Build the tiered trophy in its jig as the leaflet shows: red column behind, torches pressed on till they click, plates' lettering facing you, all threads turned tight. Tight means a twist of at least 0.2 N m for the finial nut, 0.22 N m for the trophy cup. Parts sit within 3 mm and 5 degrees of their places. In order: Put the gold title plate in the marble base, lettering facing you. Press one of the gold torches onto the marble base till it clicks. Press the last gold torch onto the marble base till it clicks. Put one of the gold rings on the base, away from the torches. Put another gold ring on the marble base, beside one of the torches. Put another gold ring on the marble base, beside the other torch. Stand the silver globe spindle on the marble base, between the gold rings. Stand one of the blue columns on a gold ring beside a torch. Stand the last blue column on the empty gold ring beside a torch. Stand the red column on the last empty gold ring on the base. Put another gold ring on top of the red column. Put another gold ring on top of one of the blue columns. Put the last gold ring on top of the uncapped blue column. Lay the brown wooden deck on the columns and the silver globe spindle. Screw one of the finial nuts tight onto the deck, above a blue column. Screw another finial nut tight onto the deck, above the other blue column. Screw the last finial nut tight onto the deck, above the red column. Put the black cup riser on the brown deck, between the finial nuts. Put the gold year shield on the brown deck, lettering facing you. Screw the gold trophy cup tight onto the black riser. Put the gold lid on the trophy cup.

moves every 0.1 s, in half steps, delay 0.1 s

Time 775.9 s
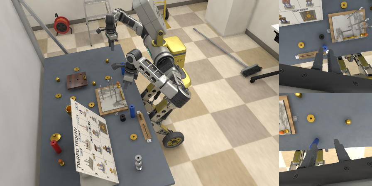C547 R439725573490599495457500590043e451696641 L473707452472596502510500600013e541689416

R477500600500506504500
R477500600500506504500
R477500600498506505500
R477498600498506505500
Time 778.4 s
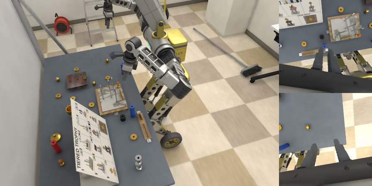C547 R427711628482598494466499594043e489692666 L473688452472596502510500600013e541671416

R500462500e503462501 L500462500e500460500
R500462500e503460501 L500462500e500460500
R500466500e504460500 L500466500e502462499
R500476500e507466501 L500478500e504470498
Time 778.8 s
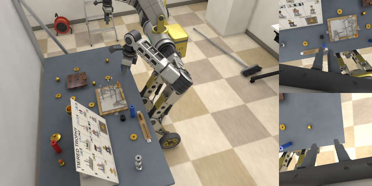C547 R427702628482598494466499594043e490683666 L473680452472596502510500600013e541662416

hold
hold
hold
hold
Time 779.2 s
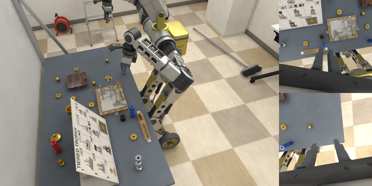C547 R427701628482598494466499594043e490681667 L473679452473596502510500600013e541661416

hold
B500500501
B500500505
B500500511
B500500518
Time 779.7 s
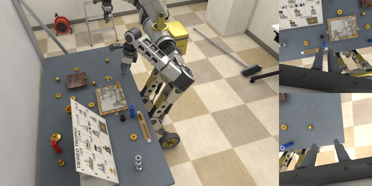C547 R426701626482598494465499594043e490681666 L474679451472596502509500600013e542661416

B500500525
R499500498 B500500532
B500500539
L502500499 B500500545
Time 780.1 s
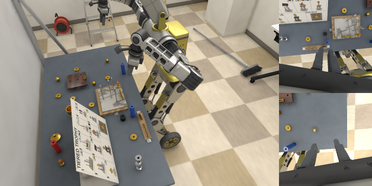C547 R418701615482598492456499590043e477681661 L484679446472596499499500600013e556661417

B500500550
B500500556
R499500498 B500500561
B500500565
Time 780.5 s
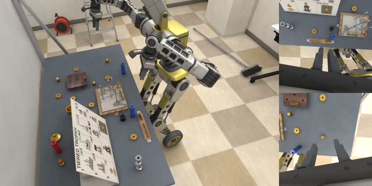C547 R408701594484598489441499581043e458681649 L501679438473596495482500598013e577661422

B500500569
B500500574
B500500577
L502500499 B500500579
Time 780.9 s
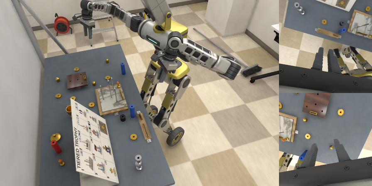C547 R401701569487598486427499568043e442681635 L522679434474596490463500593013e596661431

B500500581
B500500582
B500500583
B500500583
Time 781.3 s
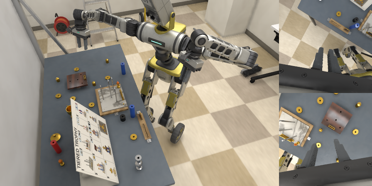C547 R399701535490598483412499548043e422681609 L550679434478596483441500581013e622661449

B500500583
B500500582
B500500580
B500500578
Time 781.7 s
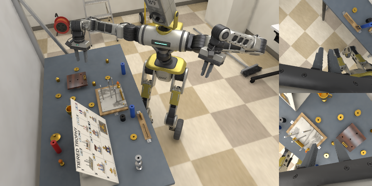C547 R405701501495598482403499524043e409681579 L577679442482596478423500564013e643661475

B500500575
B500500572
B500500568
B500500564
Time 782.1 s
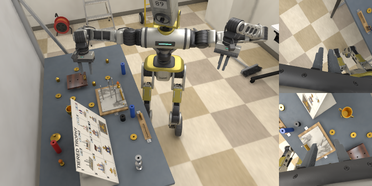C547 R420701470500598481400499499043e404681542 L602679456488596475409500542013e658661508

B500500559
B500500553
B500500548
L497500499 B500500542
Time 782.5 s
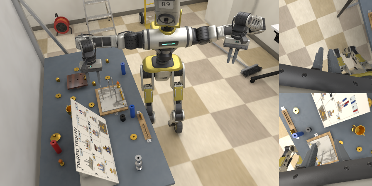C547 R433701453502598481401499484043e406681525 L614679467492596473404500528013e662661524

B500500536
R498500501 B500500529
B500500522
B500500515
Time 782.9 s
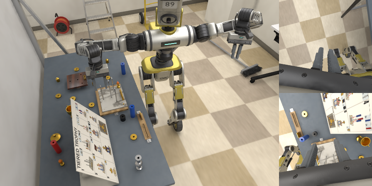C547 R443701443504598481404499474043e409681509 L622679476495596473402500518013e663661541

R499500503 L499500498 B500500509
hold
hold
hold
hold
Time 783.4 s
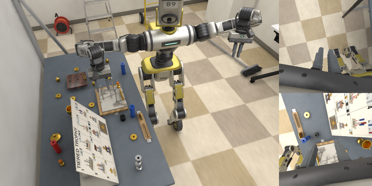C547 R445701442505598481404499472043e410681507 L623679477496596473401500516013e663661542

hold
B505500500
B514500500
B525500500
B535500500
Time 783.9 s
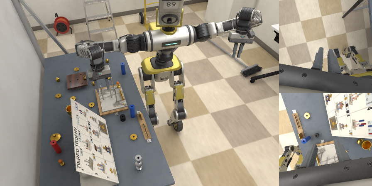C547 R445701438505598481404499472043e411681502 L624679473496596472401500516013e665661537

B543500499
B551500499
B558500499
B562500500
